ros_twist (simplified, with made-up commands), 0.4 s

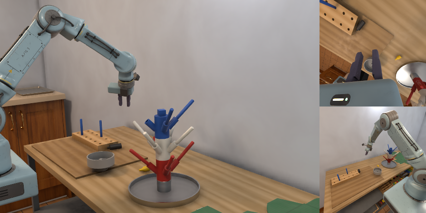R 645 95 251, 18 31 -93, 69 -72 -10, 23. Base. Camera -105 -1153 521, 58 79 -20, 80 -60 -3

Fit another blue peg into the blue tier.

twist: {linear: {x: 0.009, y: 0.249, z: -0.082}, angular: {x: 0.02, y: -0.13, z: 0.63}}
gripper: {position: 0.023}
cmd_vel: {linear: {x: 0.000, y: 0.000}, angular: {z: 0.000}}
